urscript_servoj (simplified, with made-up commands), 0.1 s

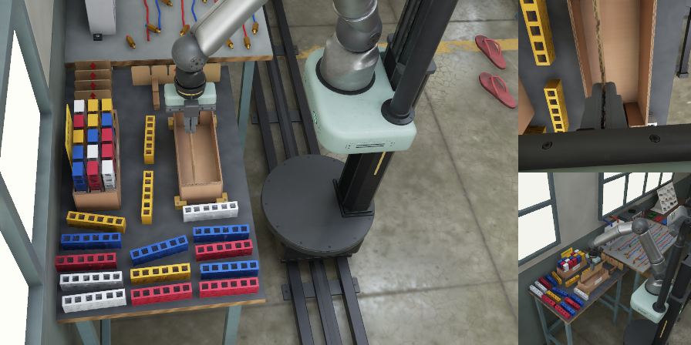R joints -30 24 -8 108 9 47 -73, 482 212 960, 0 7 -100, -100 1 0, 2. Torso joints 507. Base. Camera 561 1130 2093, -16 -56 -81, -98 15 9
servoj([-0.5303, 0.4131, -0.1389, 1.8783, 0.1639, 0.8279, -1.2707])
rq_move(251)
set_torso([0.507])
set_base([0.000, 0.000, 0.0000])

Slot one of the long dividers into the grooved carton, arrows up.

servoj([-0.5531, 0.4295, -0.1538, 1.8659, 0.1305, 0.8409, -1.2380])
rq_move(254)
